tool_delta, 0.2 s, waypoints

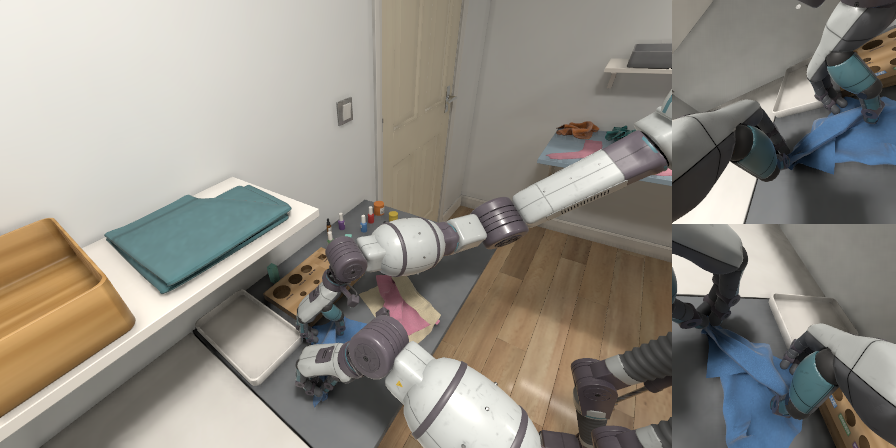R -93 728 538, 18 98 1, -98 18 -5, 51, tips 22 22 153, 30 93 154, 6 94 154. L -92 701 380, -7 100 2, 97 7 -22, 0, tips 19 -53 150, 26 -70 154, 6 -66 153. Base. Camera 755, -5 57 82, 100 9 0

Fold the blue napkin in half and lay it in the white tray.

R500500502500500500499t500500500i500498500m500500500 L498513499499499495500t507471486i504524489m501509495 B500500500
